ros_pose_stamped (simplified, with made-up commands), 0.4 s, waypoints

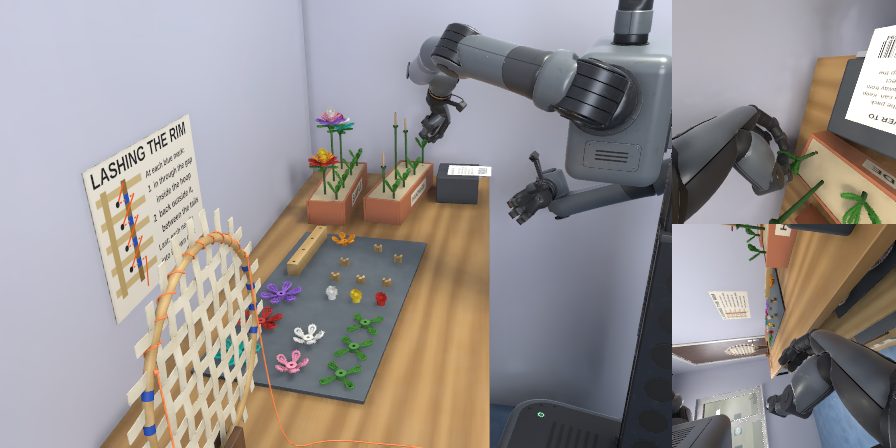R 217 -57 941, -34 83 44, 64 55 -53, 50, tips 17 13 124, 27 79 125, 6 80 125, -16 80 121. L 556 -247 991, 50 21 -84, 10 95 30, 0, tips 17 -37 108, 24 -52 109, 6 -44 68, -13 -40 60. Base. Camera -25 1328 1491, 45 -79 -41, -88 -47 -5
right_pose: {position: {x: 0.2173, y: -0.0572, z: 0.9410}, orientation: {x: -0.417, y: -0.326, z: -0.228, w: 0.817}}
right_gripper: {position: 0.0500}
right_thumb: {thumb_x: 0.0172, thumb_y: 0.0134, thumb_z: 0.1238}
right_index: {index_x: 0.0265, index_y: 0.0795, index_z: 0.1248}
right_middle: {middle_x: 0.0056, middle_y: 0.0802, middle_z: 0.1247}
right_ring: {ring_x: -0.0156, ring_y: 0.0803, ring_z: 0.1212}
left_pose: {position: {x: 0.5564, y: -0.2470, z: 0.9912}, orientation: {x: 0.086, y: 0.956, z: 0.133, w: 0.248}}
left_gripper: {position: 0.0000}
left_thumb: {thumb_x: 0.0168, thumb_y: -0.0367, thumb_z: 0.1076}
left_index: {index_x: 0.0244, index_y: -0.0525, index_z: 0.1095}
left_middle: {middle_x: 0.0056, middle_y: -0.0436, middle_z: 0.0678}
left_ring: {ring_x: -0.0133, ring_y: -0.0405, ring_z: 0.0598}
base: {forward: 0.0000, left: 0.0000, turn_left: 0.000}

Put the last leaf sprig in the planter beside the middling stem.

right_pose: {position: {x: 0.2174, y: -0.0568, z: 0.9410}, orientation: {x: -0.417, y: -0.326, z: -0.228, w: 0.817}}
right_gripper: {position: 0.0503}
right_thumb: {thumb_x: 0.0172, thumb_y: 0.0128, thumb_z: 0.1238}
right_index: {index_x: 0.0266, index_y: 0.0790, index_z: 0.1248}
right_middle: {middle_x: 0.0056, middle_y: 0.0807, middle_z: 0.1247}
right_ring: {ring_x: -0.0159, ring_y: 0.0798, ring_z: 0.1211}
left_pose: {position: {x: 0.5566, y: -0.2462, z: 0.9893}, orientation: {x: 0.087, y: 0.956, z: 0.133, w: 0.248}}
left_thumb: {thumb_x: 0.0184, thumb_y: -0.0400, thumb_z: 0.1064}
left_index: {index_x: 0.0245, index_y: -0.0491, index_z: 0.1079}
left_middle: {middle_x: 0.0056, middle_y: -0.0436, middle_z: 0.0677}
left_ring: {ring_x: -0.0132, ring_y: -0.0405, ring_z: 0.0597}
